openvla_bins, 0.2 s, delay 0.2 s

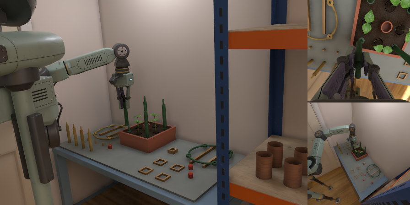R -132 10 1348, 6 96 26, 85 9 -51, 15. Base. Camera 543, -7 -96 -25

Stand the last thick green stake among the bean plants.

129 128 128 128 128 128 23 128 128 128
